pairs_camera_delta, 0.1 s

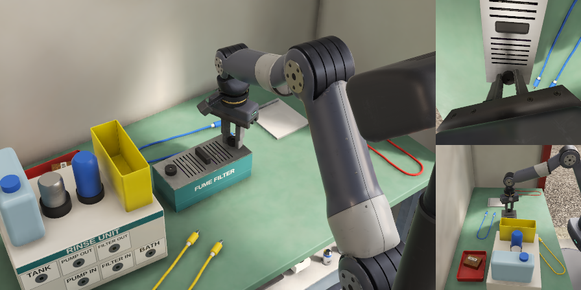R 36 -11 1454, 0 76 65, -82 -37 43, 25. Base. Camera 1037, 0 -76 -65

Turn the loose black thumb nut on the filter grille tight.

position x=+1 y=-1 z=+0 rotation rx=+0.5 ry=+20.5 rz=+17.6 grip=-25 | base forward=+0 left=+0 turn_left=+0.0
